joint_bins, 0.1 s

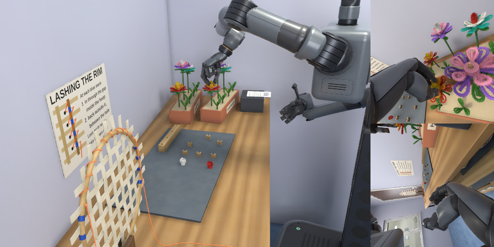R joints -43 15 -10 111 -75 83 -160, 217 -57 941, -34 83 44, 64 55 -53, 50, tips 17 13 124, 27 79 125, 6 80 125, -16 80 121. L joints 111 36 -101 85 -99 81 -74, 575 1 1045, 0 1 -100, -82 -57 0, 13, tips 17 -31 124, 25 -62 124, 6 -60 124, -14 -42 57. Torso joints 682. Base. Camera -25 1328 1491, 45 -79 -41, -88 -47 -5

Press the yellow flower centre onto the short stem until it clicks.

128 128 128 128 128 128 128 134 128 128 128 128 128 128 128 128 128 128 128 128 128 128 128 128 128 128 128 0 128 128 128 128 128 128 128 128 128 128 128 128 128 128 128 128
